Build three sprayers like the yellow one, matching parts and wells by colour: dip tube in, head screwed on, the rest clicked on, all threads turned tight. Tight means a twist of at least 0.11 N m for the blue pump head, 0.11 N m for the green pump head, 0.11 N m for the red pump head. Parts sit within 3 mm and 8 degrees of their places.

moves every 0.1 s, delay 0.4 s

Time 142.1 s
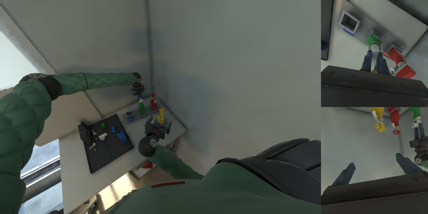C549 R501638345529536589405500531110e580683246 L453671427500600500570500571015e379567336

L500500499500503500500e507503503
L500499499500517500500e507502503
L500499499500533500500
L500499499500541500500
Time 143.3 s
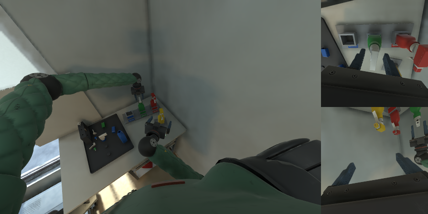C549 R501637345529536589405500531110e580683247 L453672427500600500598500518052e379567336

L500498499500445500500e507504503
L500499498500444500500
L500498499500445500500e506504503
L500499498500445500500
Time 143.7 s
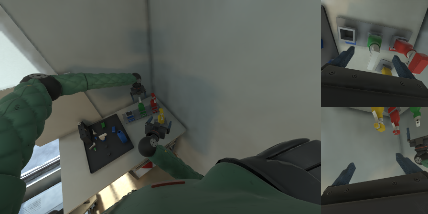C549 R501637345529536589405500531110e580683247 L453672427500600500589500546108e379567336

L500498499500445500500e506503503
L500498499500445500500
L501498499500445500500e507504503
L500498498500444500500
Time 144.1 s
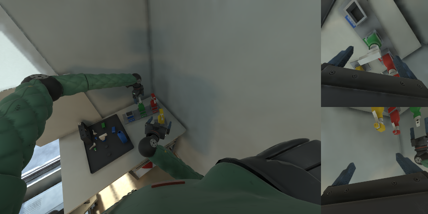C549 R501638345529536589405500531110e581683246 L453673427500600500531500595108e379568336

L500498499500445500460e506503502
L500499499500445500460
L501498499500444500460e506504502
L500499498500444500460
